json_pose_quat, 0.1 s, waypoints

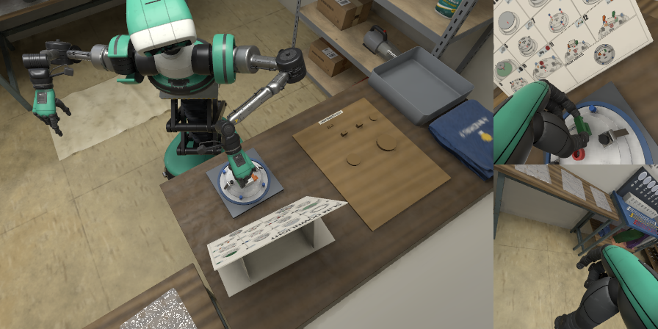R 398 -382 1013, 0 0 -100, 100 1 0, 55, tips 15 -1 125, 15 94 125, 6 43 74, -10 40 66, -22 39 60. L 572 270 889, 2 -2 -100, -84 -55 -1, 13, tips 15 -27 124, 15 -65 126, 7 -45 65, -10 -42 57, -22 -41 52. Base. Camera 1064 339 1870, -50 -4 -87, -2 100 -3
{"right": {"position": [0.398, -0.382, 1.013], "rotation": [0.001, 0.705, 0.710, 0.001], "gripper": 0.055, "thumb": [0.015, -0.001, 0.125], "index": [0.015, 0.094, 0.125], "middle": [0.006, 0.043, 0.074], "ring": [-0.010, 0.040, 0.066], "little": [-0.022, 0.039, 0.060]}, "left": {"position": [0.572, 0.270, 0.889], "rotation": [0.004, 0.879, -0.476, 0.014], "gripper": 0.013, "thumb": [0.015, -0.027, 0.124], "index": [0.015, -0.065, 0.126], "middle": [0.007, -0.045, 0.065], "ring": [-0.010, -0.042, 0.057], "little": [-0.022, -0.041, 0.052]}, "base": [0.000, 0.000, 0.000]}

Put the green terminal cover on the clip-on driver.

{"right": {"position": [0.398, -0.382, 1.014], "rotation": [-0.007, 0.707, 0.707, 0.002], "gripper": 0.054, "index": [0.015, 0.094, 0.126], "middle": [0.006, 0.043, 0.075], "ring": [-0.010, 0.040, 0.067], "little": [-0.021, 0.039, 0.060]}, "left": {"position": [0.572, 0.270, 0.884], "rotation": [-0.002, 0.881, -0.472, -0.009], "gripper": 0.000, "thumb": [0.015, -0.034, 0.122], "index": [0.016, -0.059, 0.123], "middle": [0.007, -0.044, 0.065], "little": [-0.021, -0.040, 0.053]}}
